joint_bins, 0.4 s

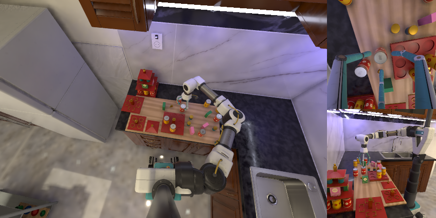R joints 77 38 -82 74 -100 87 84, 607 -179 128, 0 0 -100, -67 74 0, 72, tips 0 -43 199, 36 21 199, -37 21 200. Torso joints 480. Base. Camera 42 -7 1136, 46 2 -89, 2 -100 0

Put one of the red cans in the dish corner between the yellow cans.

120 125 126 119 124 119 124 82 128 134 128 122 124 128 135 125 128 128 128 128 128
